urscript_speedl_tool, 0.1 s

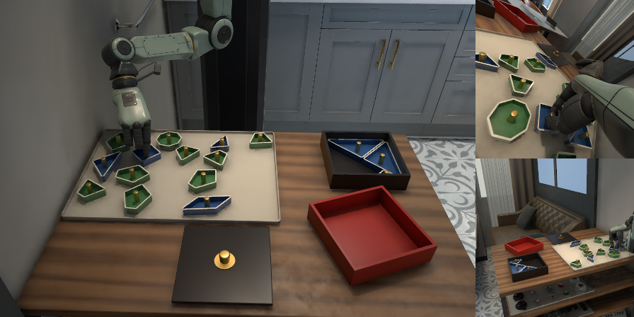R -257 664 894, 2 100 -7, 32 -7 -94, 1, tips 20 42 149, 21 71 151, 8 52 89, -13 49 80. Camera 707, 0 62 79, 100 0 0

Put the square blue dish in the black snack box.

speedl(in_tool([0.000, 0.000, 0.000, 0.00, 0.00, 0.00]), a=5)
rq_move(255)
set_thumb([-0.004, 0.042, -0.017])
set_index([0.005, -0.029, -0.014])
set_middle([0.000, 0.000, -0.021])
set_ring([0.000, 0.004, -0.012])
